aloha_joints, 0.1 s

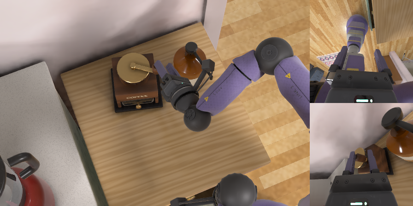R joints 96 65 -120 105 13 -95 -13, 401 -412 193, 44 -85 -28, -71 -14 -69, 30. L joints 118 8 -83 99 114 -96 93, 272 -47 315, 0 0 -100, 0 -100 0, 68. Torso joints 380. Camera 389 89 1301, 3 -34 -94, -100 -2 -2
[2.052, 0.148, -1.452, 1.720, 1.998, -1.679, 1.621, 1.00, 1.670, 1.136, -2.102, 1.837, 0.235, -1.652, -0.220, 0.44, 0.380]

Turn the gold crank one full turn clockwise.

[2.052, 0.146, -1.452, 1.710, 1.998, -1.682, 1.613, 1.00, 1.635, 1.010, -2.066, 1.774, 0.307, -1.688, -0.220, 0.40, 0.379]
